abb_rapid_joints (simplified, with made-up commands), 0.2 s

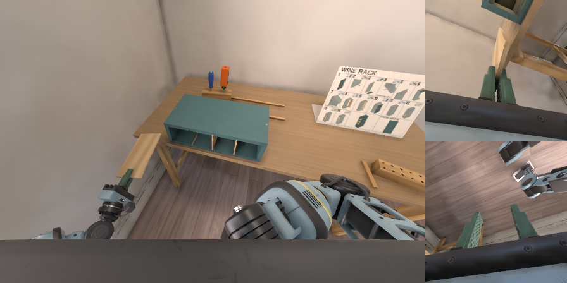R joints 74 19 -83 144 60 -115 51, 208 -61 105, -1 1 -100, -91 43 1, 50. L joints 24 64 -55 112 100 53 49, 451 332 52, 99 -11 0, -1 -14 -99, 5. Torso joints 428. Base. Head 0 50. Camera 179 0 573, 64 0 -77, 0 -100 0
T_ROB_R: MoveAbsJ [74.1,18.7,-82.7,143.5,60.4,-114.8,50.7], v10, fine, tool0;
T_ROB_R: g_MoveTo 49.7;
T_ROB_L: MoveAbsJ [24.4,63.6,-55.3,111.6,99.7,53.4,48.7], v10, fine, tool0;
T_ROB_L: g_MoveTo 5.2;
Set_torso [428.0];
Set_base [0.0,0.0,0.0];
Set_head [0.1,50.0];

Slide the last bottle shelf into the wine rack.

T_ROB_L: MoveAbsJ [23.2,60.9,-55.4,112.7,97.1,54.0,59.5], v150, fine, tool0;
T_ROB_L: g_MoveTo 0.4;
